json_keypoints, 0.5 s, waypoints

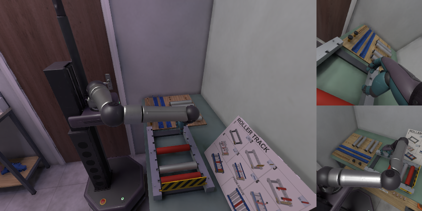R 527 -167 120, -1 3 -100, 3 100 3, 43, tips 15 18 124, 24 76 126, 6 76 126, -10 40 66, -21 39 59. Base. Camera 325 -833 745, 9 83 -55, 99 -13 -3
{"arm": {"points": [529.0, -170.6, 239.9, 526.5, -199.1, 119.1, 528.3, -135.8, 120.8], "thumb": [14.7, 17.7, 124.5], "index": [23.8, 75.9, 125.7], "middle": [6.3, 76.4, 125.7], "ring": [-9.7, 40.1, 65.8], "little": [-21.0, 38.8, 59.5]}, "base": [0.0, 0.0, 0.000]}

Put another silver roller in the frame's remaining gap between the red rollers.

{"arm": {"points": [586.9, 32.4, 239.9, 585.9, 4.4, 118.9, 587.1, 68.1, 120.9], "thumb": [14.8, 17.4, 124.5], "middle": [6.2, 76.5, 125.6], "ring": [-9.8, 40.0, 65.7], "little": [-20.7, 38.9, 59.6]}, "base": [-0.1, 0.1, 0.000]}
